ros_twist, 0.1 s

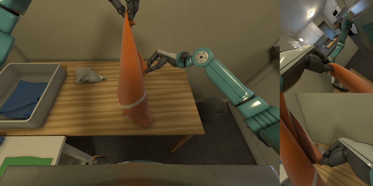R 501 -31 376, -25 77 -59, 93 36 7, 0, tips 16 37 125, 21 50 126, 3 47 125. L 458 29 614, -9 -34 -93, 24 90 -36, 0, tips 15 -38 126, 21 -52 126, 5 -51 127. Base. Head 0 54. Camera 95 0 757, 58 0 -81, 0 -100 0

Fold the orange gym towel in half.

right_twist: {linear: {x: 0.012, y: -0.045, z: 0.049}, angular: {x: -0.22, y: -0.21, z: -0.05}}
right_gripper: {position: 0.000}
right_thumb: {thumb_x: 0.000, thumb_y: 0.000, thumb_z: 0.000}
right_index: {index_x: 0.000, index_y: 0.000, index_z: 0.000}
right_middle: {middle_x: 0.000, middle_y: 0.000, middle_z: 0.000}
left_twist: {linear: {x: 0.020, y: 0.041, z: 0.017}, angular: {x: -0.03, y: -0.01, z: 0.52}}
left_gripper: {position: 0.000}
left_thumb: {thumb_x: 0.000, thumb_y: 0.000, thumb_z: 0.000}
left_index: {index_x: 0.000, index_y: 0.000, index_z: 0.000}
left_middle: {middle_x: 0.000, middle_y: 0.000, middle_z: 0.000}
cmd_vel: {linear: {x: 0.000, y: 0.000}, angular: {z: 0.00}}
head: {pan: 0.00, tilt: 0.00}
